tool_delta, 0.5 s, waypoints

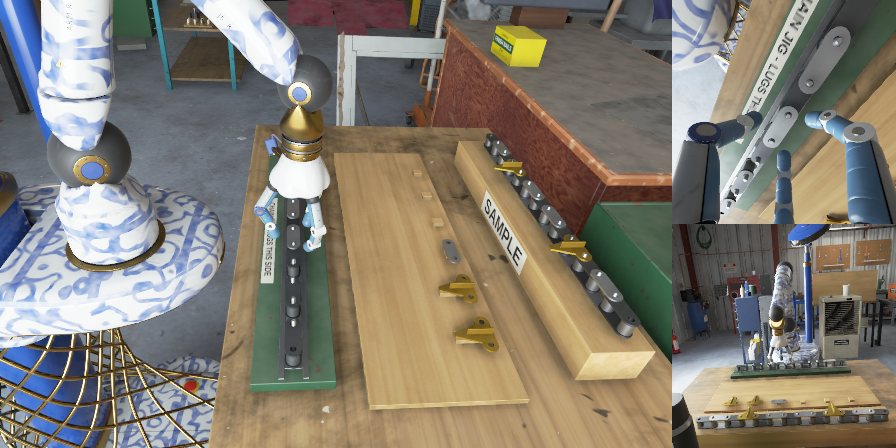R -41 470 596, -4 100 1, 100 4 8, 56, tips 0 -36 147, 31 18 146, -31 18 146. Base. Camera 533, 3 60 80, 100 -5 0

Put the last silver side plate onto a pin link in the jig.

R497685492497499501501t500500500i499500500m500500500 B500500500
